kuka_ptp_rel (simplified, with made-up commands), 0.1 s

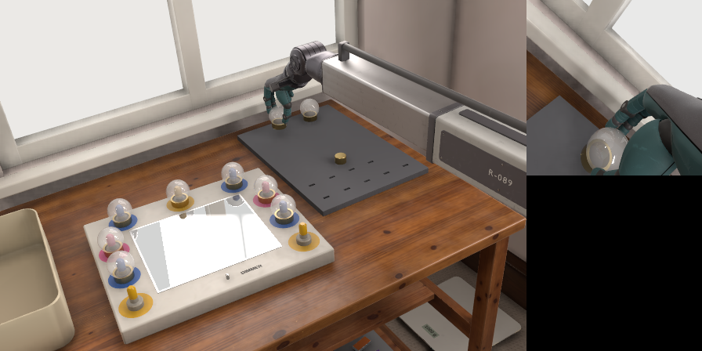R joints 20 91 303 1 -47 -1, 919 -296 854, 12 -4 -99, 94 -32 12, 44, tips 15 15 122, 24 73 123, 6 74 122, -8 30 73, -17 31 64. Torso joints 526. Base. Camera 13 777 1566, 57 -62 -54, -77 -63 -10

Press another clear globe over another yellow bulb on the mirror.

PTP_REL {A1 -0.75, A2 1.22, A3 -7.1, A4 -0.25, A5 -1.28, A6 0.36}
GRIP(29.7)
SET_ring({ring_x 0.1, ring_y -0.3, ring_z -1.2})
SET_little({little_x 0.4, little_y 0.1, little_z -1.5})
